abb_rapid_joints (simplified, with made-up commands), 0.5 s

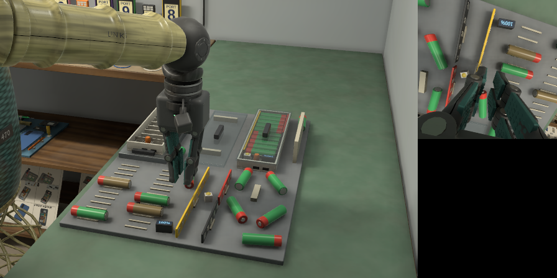R joints 130 37 59 114 -62 -75 -25, 641 -101 79, -1 1 -100, -100 0 1, 14. Torso joints 459. Camera 879 -876 541, -22 87 -44, 97 25 1
MoveAbsJ [129.9,37.2,59.3,114.3,-62.2,-74.6,-25.1], v10, fine, tool0;
g_MoveTo 14.0;
Set_torso [459.3];

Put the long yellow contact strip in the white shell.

MoveAbsJ [128.6,38.8,57.6,112.9,-64.5,-74.4,-27.8], v80, fine, tool0;
